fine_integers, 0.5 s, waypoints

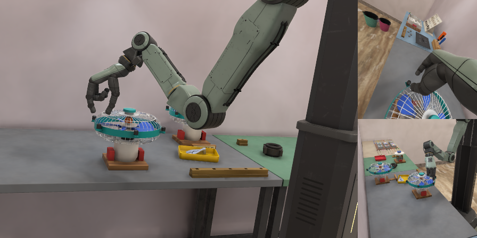R 639 70 216, -5 5 -100, 76 65 -1, 16, tips 19 32 149, 20 81 151, 8 53 89, -14 48 80. Base. Camera -369 885 466, 62 -76 -20, -75 -65 12
63878,7020,21593,-12753,-27916,-404,1629,1929,3164,14871,2037,8144,15056,783,5263,8908,-1354,4836,7970,0,0,0

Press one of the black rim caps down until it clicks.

64216,6804,22820,-9432,-28948,-506,1672,1944,3157,14874,2023,8112,15049,778,5282,8960,-1354,4836,7981,-4,0,-5
